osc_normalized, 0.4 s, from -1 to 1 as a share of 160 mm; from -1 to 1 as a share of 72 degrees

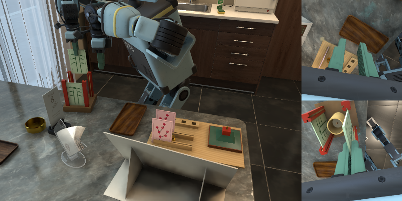R 396 -100 293, -2 0 -100, -54 -84 1, 2. L 378 233 356, 0 0 -100, -47 -88 0, 22. Base. Camera 687 1150 783, -44 -72 -53, -87 50 3

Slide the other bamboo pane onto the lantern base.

[-0.001, 0.000, -0.248, 0.000, 0.000, 0.000, 1.00, 0.000, 0.000, 0.000, 0.000, 0.000, 0.000, 0.60, 0.000, 0.000, 0.000]
